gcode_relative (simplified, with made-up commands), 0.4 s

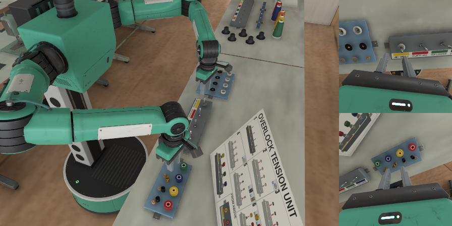R 625 -321 160, 0 -1 -100, -24 -97 1, 27. L 602 139 112, 0 0 -100, -24 -97 0, 37. Base. Camera 799 -753 848, -28 66 -70, 93 37 -2

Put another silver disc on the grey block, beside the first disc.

T1 G91 G1 X-0.1 Y0.8 Z0.3
T2 G91 G1 X-21.4 Y83.5 Z-15.2
